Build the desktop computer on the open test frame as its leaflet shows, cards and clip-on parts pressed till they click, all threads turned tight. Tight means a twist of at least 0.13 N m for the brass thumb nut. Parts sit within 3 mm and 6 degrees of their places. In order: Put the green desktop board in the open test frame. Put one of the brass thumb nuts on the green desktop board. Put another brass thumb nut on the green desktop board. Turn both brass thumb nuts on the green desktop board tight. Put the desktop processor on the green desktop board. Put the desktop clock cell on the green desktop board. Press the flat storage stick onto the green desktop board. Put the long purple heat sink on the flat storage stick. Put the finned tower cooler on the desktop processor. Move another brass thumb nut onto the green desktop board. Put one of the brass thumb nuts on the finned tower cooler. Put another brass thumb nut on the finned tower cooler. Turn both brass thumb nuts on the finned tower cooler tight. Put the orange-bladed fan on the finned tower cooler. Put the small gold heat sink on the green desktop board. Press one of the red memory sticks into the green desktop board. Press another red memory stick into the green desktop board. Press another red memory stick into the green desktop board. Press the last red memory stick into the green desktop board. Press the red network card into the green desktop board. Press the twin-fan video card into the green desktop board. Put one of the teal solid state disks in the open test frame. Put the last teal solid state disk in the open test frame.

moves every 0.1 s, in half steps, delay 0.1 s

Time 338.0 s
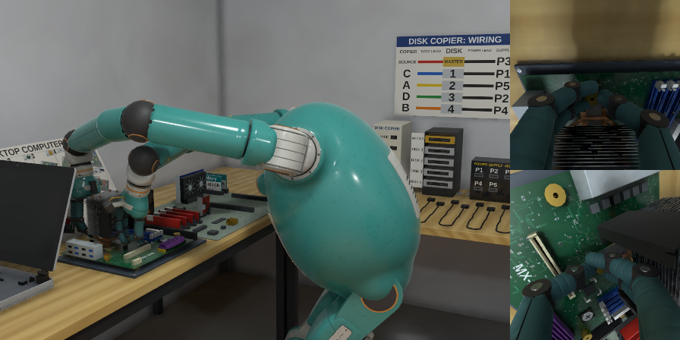C512 R420620602472591531437458565000t500496641i512495639m488511645e469559651 L393619618510599492556500583002t500511644i512495644m488488647e439542573

Rt500517490i500495498m500489495 L500498500500510500500
R490498508501504502500t500514493i500497499m500495499 L500498500500510500500
Rt500510496i500500501m500498501 L499498498500512500500
Rt500491505i500515507m500511506
Rt500489506i500514507
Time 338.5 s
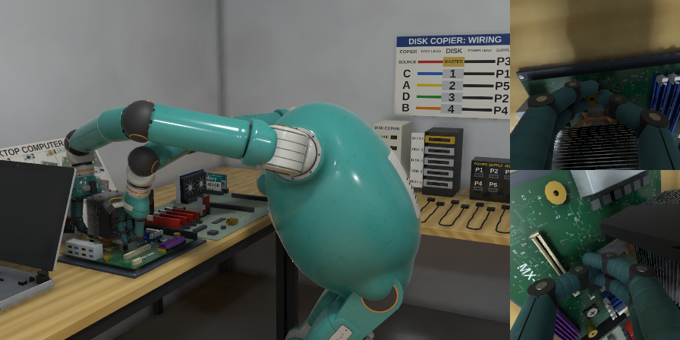C512 R421620602473591533440458567000t500498641i512496640m488499642e470560649 L393619618509599491564501577002t500511644i512495644m488488647e439542573

R500500500500500500500t500491504 L498500501i500513494
R500502500t500493503
Rt500493503i500514506m500508503
Rt500492503
Ri500514506
Ri500515506 Li500511495m500530483
Rt500491503 L499500498500510500500
L499498498500520500500
